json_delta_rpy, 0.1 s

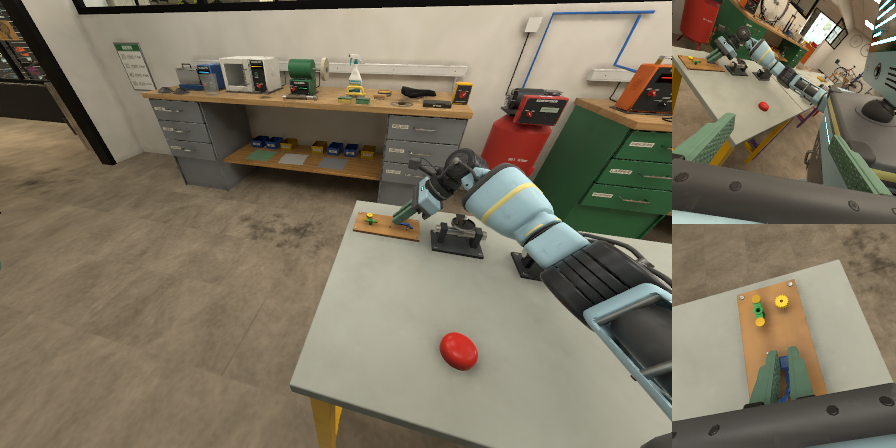R 717 -282 31, 27 54 -80, 89 -45 -1, 11. L 341 233 314, 5 -97 -24, -91 -14 38, 110. Base. Camera 213 -16 432, 78 -14 -61, -18 -98 0

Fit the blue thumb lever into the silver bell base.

{"right": {"position": {"x": 0.2, "y": -2.9, "z": 12.5}, "rotation": {"roll": 0.0, "pitch": 0.0, "yaw": -3.0}, "grip": 0.08}}
